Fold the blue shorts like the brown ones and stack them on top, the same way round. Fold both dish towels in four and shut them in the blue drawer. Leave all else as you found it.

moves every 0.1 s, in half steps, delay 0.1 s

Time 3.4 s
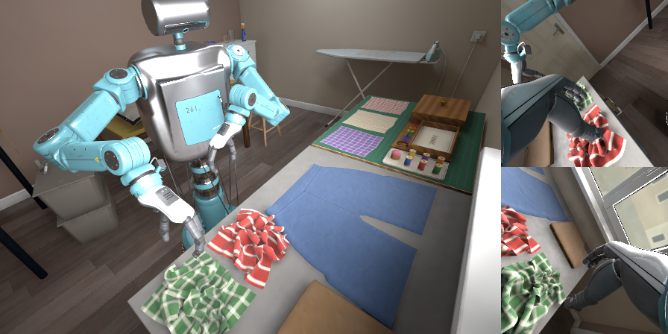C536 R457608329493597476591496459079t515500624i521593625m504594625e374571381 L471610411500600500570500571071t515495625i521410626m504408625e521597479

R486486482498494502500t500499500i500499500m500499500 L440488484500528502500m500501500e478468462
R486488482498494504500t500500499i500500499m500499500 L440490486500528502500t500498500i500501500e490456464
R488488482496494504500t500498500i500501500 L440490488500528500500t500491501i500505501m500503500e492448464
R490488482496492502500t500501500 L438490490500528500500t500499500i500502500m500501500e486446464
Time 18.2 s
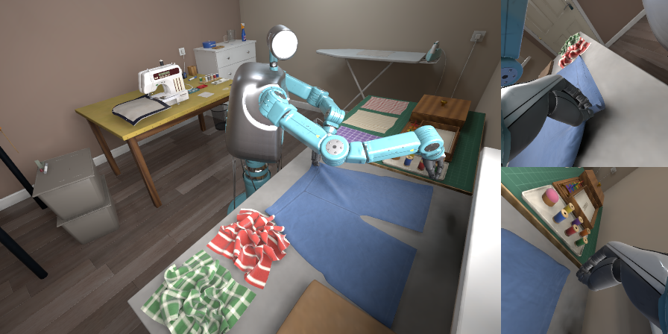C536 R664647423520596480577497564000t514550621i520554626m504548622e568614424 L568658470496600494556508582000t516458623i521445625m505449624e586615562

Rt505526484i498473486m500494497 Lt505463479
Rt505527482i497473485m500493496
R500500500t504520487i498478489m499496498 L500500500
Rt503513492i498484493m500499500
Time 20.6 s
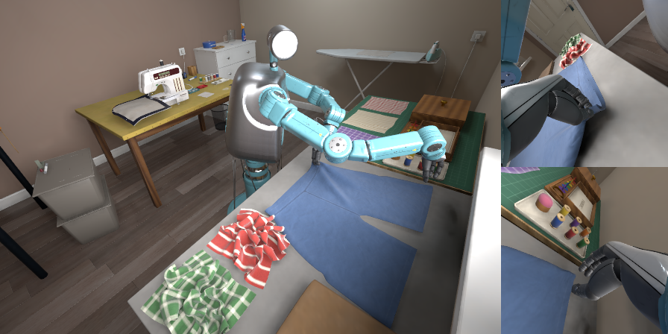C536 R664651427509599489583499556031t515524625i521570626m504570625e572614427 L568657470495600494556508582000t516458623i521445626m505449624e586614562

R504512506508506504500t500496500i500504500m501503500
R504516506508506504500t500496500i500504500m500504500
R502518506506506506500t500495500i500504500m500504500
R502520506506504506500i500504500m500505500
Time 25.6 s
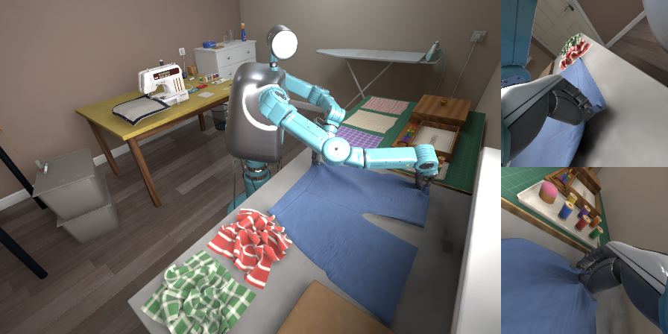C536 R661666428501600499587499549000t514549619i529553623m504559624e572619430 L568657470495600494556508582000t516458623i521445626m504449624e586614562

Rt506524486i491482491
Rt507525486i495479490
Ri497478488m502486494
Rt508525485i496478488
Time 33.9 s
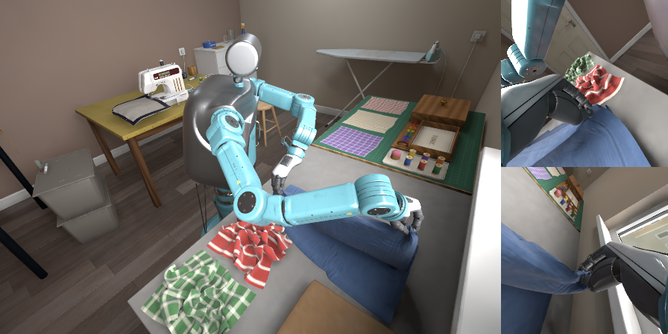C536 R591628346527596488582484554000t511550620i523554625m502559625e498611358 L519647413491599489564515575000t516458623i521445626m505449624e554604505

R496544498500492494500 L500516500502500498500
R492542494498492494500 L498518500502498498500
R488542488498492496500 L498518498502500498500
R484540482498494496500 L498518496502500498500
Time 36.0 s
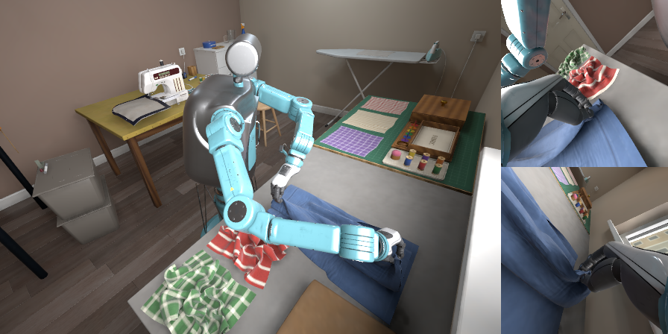C536 R585648339536593490573479565000t511550620i523554625m502559625e491619358 L519655412494600493564509576000t516458623i521445626m504449624e551606502

R492504488500498498500 L496502496496498498500
R486508482500496496500 L494504496494498498500
R480512474502496496500 L492506494492498498500e500516506
R478516470500496496500 L492510492490496498500e498524506
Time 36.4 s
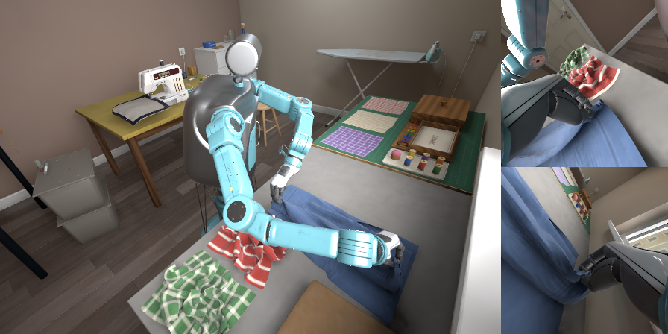C536 R584649337538592491572478566000t511550620i523554625m502559625e490619358 L518656411495599490564510576000t516458623i521445626m504449624e551607502

R478520472500496496500 L492512492490496496500e498524508
R478522472500494496500 L492512494490496496500e496524508
R478524474500494496500 L494512494492496496500e496524506
R480524476500494494500 L492514494492496498500e494524504
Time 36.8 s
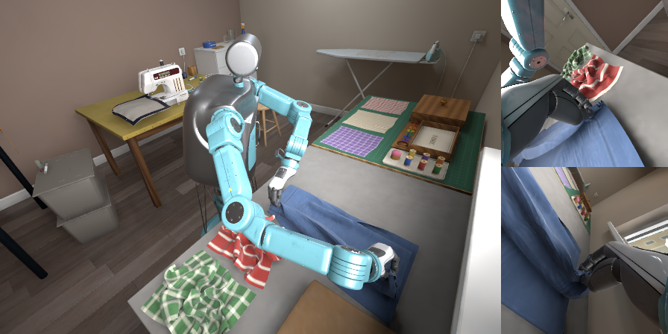C536 R579653331541591492569475568000t511550620i523554624m502559625e490619358 L517658409498599483562514577000t516458623i521445626m504449624e551612504

R480528478500494494500 L492516494492496498500e492524504
R482528478500494494500 L492516494494496496500e492522504
R486526480500496496500 L494516496496498496500e492522502
R490522484500498498500 L496514496496498498500e492522502
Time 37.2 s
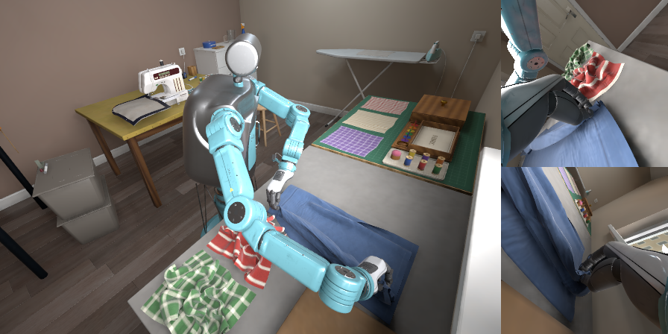C536 R575658326545589495564472571000t511550620i523554624m502559625e492620359 L515661408501598478560517578000t516458623i521445626m504449624e549617505

R492516492500498498500 L498508498
R496510496500498498500 L498506498
L498504500
R500502498
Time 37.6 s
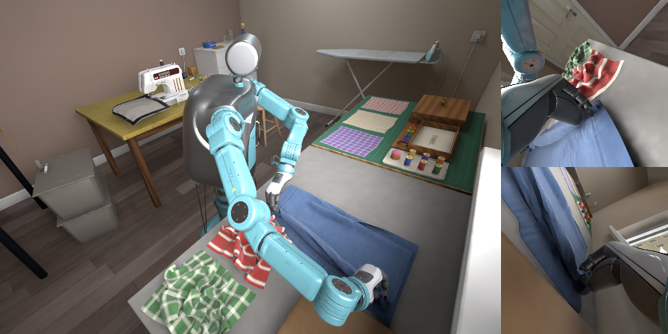C536 R573662324547588496562470572000t511550620i523554624m502559625e494620359 L515663407502597476559518578000t516458623i521445626m504449624e548620505

hold
hold
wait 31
Rt509526484 L500502500498498500500
Rt507518491i497482492m502487495 Lt503472486i499521490m500507497
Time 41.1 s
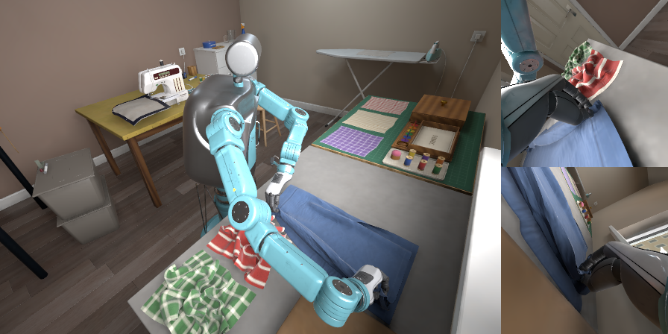C536 R573662323547588496562470572000t511550620i523554624m502559625e494619359 L515663407502597476560518578000t516458623i521445626m504449624e548620505

Rt505500500i498495498m502494498 L498500500498498500500t500490496i500508496m500500499
R498500498500502502500t504486505i499504501m502500500 L498500498496500500500t499507501i500497500m500492502
R496498496t504485505 L498500498494500500500t499506501i501499500m500494502
R496496494t505479504i499509500m502504499 L498498498494498500500t499513501i500493500m500489501
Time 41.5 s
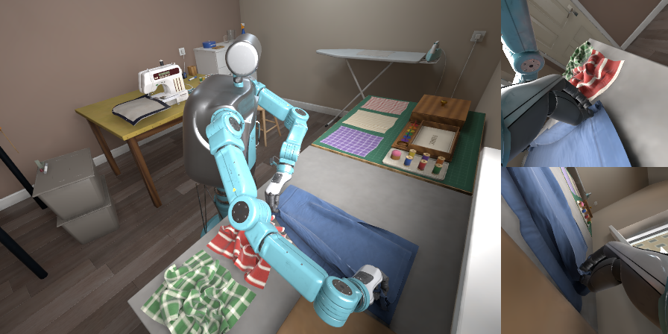C536 R573662323546589496563471572000t511548620i522556625m503559626e494619359 L514663407502597474559520579000t516458623i521444625m504446624e548620505

R496496494498502502500t502490502i499504500m501501500 L496498496496496498500t499508501i500497500m500497500
R494496494498504502500t500492500i500507500m500506500 L496496496496498498500t500512500i500493500m500493500
R490492492500506502500t499500500i500501500m499502500 L494492494494498498500t500504500i500498500m500499500
R486482488500508504500t499495499i500506500m499508500 L494486494492496498500t500506500i500493500m500493500
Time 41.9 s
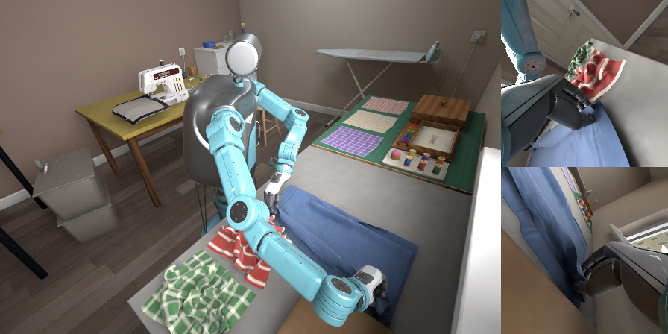C536 R572661322545589494565472571017t516530625i521562625m505561625e493619359 L514663406503596471558522579016t515470625i521439625m504438625e548621506

R484474486498510504500t500499500i500501500m500502500 L492478492492496498500t501500500i500497500m500498500
R484468488498512504500t500494500i500507500m500507500 L494474494492496498500t500505500i500492500m500493500
R486466494500512506500t500498500i500502500m500502500 L494470496494494498500t500501500i500498500m500498500
R490462500504516508500t500493500i500507500m500507500 L498470500496492500500t500506500i500493500m500493500
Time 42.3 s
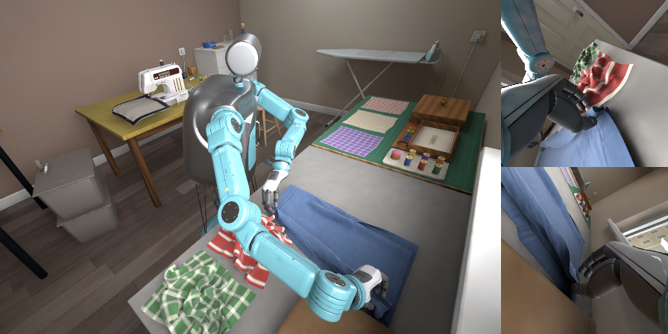C536 R569656319542590490570475566025t515527625i521566625m504567625e486618357 L512658404506594466556525579026t515474624i521433625m504433625e548621506

R492458506506520510500t500498500i500501500m500501500 L498466502500492500500t500502500i500499500m500498500
R490452512508524510500t500494500i500506500m500506500e452470486 L500464506502492500500t500506500i500494500m500494500
R488448516508524508500t500498500i500502500m500501500e448462486 L502460508500490502500t500502500i500499500m500499500
R488446522508522508500t500494500i500506500m500506500 L504458512500490502500t500506500i500494500m500494500
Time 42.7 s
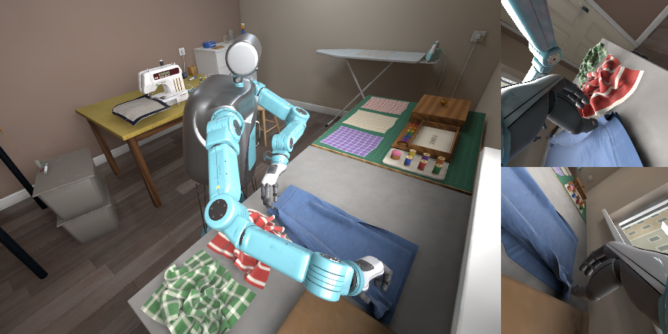C536 R566647320534593488581478555035t515522624i521571625m504572625e478614354 L512651405508594465551526582035t515478624i521428625m504428625e549619506

R488446524508520508500t500498500i500501500m500501500 L504458514502492502500t500502500i500498500m500499500e516470504
R490450522508518508500t500495500i500505500m500505500 L504462512502492500500t500505500i500495500m500495500e522456504
R492458520506516506500t500498500i500501500m500501500 L504470512500494500500t500502500i500499500m500499500e520456504
R494470516504510504500t500496500i500504500m500504500 L504480508500496502500t500503500i500497500m500497500e514470506
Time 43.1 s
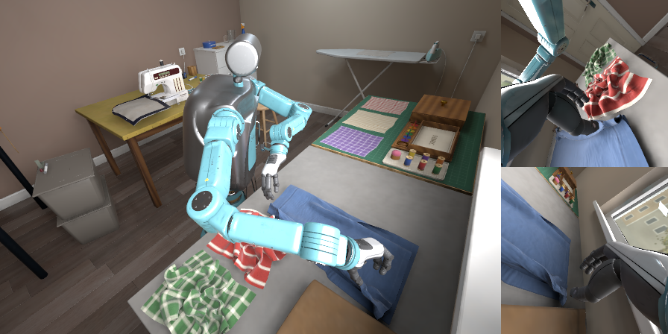C536 R564636325526596488589480541043t515518624i521576625m504576625e470606352 L513642407509594466545526585044t515482624i521424625m504424626e552613507

R496482510504506502500i500502500m500502500 L502486506
hold
R500498500
hold
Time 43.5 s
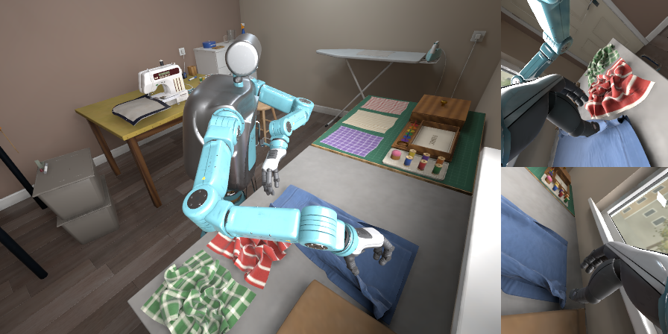C536 R563632327524597489592481535050t514514624i521579625m504579626e468605352 L513639409509594467544527586049t515485624i521421625m504421626e554609508

hold
R500500504500502502500i500501500 L504498504500498500500
R500502508500506502500t501498500i500502500m500502500 L512496508500496500500m500499500
R498504514500510502500 L524494518502492502500e516486520
R496504520502514502500i500502500m500502500 L536494526502488504500t501501500i500499500e524474530
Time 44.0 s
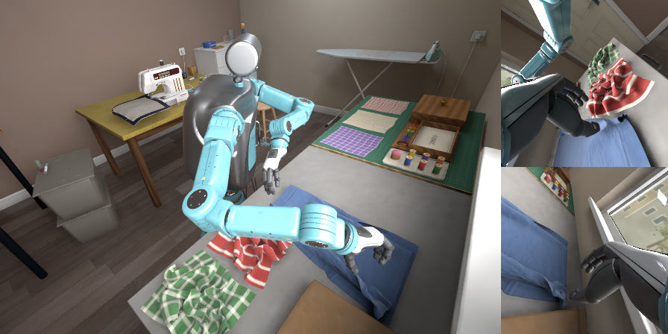C536 R563632328523597489593482533051t515514624i521580625m504580626e468605352 L514639409509594467542527587049t515485624i521421625m504421626e555609509

R496506528502520504500t500497500i500503500m500503500 L546492536502484504500e526478542
R496508534502526504500 L554488544502480504500t500501500m500499500e526486550
R496508536502528504500t500496500i500504500m500504500 L558486548502480506500t500501500e528474556
R496510536504528504500t500498500i500502500m500502500 L558488548504480506500t500501500i500499500e526470556
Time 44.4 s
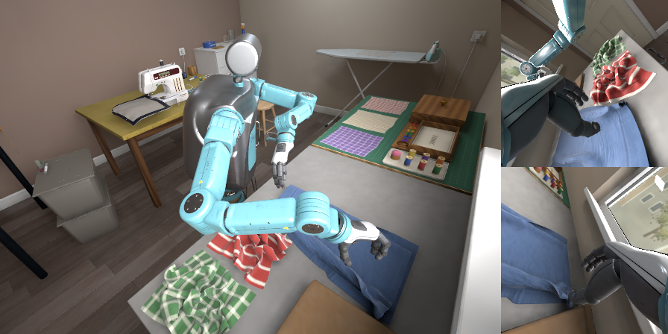C536 R562633334519597487597484519057t515511624i521583625m504583625e465609354 L524637417510595469531526591051t515486624i521420625m504420626e560605518

R496510534504528504500t500495500i500505500m500505500 L558488548504478506500t500501500e520480556
R494510534504528504500t500498500i500502500m500502500 L554490550504478506500t500501500i500499500m500499500
R496510534504528504500t500494500i500505500m500505500 L552492550504478506500t500501500
R496512532504528504500t500497500i500502500m500502500 L552492550504478504500t500501500i500499500
